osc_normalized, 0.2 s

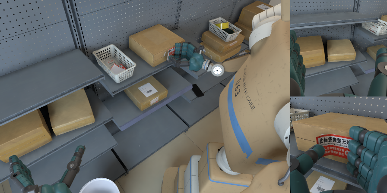R 284 -588 423, 92 -40 -2, -40 -91 6, 49, tips 0 -44 179, 43 31 182, 14 31 182, -14 31 182, -43 31 182. L 675 197 537, 43 -90 -12, -90 -43 3, 156, tips 0 97 180, 43 -93 183, 14 -93 183, -14 -93 183, -43 -93 183. Camera 345 425 1174, 8 -65 -76, -99 -14 2

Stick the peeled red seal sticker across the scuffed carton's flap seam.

[0.038, 0.016, -0.003, -0.013, -0.013, -0.203, 0.25, 0.000, -0.007, 0.001, 0.000, 0.040, -0.001, 0.000, 0.040, -0.001, 0.000, 0.040, -0.001, 0.000, 0.040, -0.001, 0.000, 0.000, 0.000, 0.000, 0.000, 0.000, -1.00, 0.000, 0.000, 0.000, 0.000, 0.000, 0.000, 0.000, 0.000, 0.000, 0.000, 0.000, 0.000, 0.000, 0.000, 0.000]
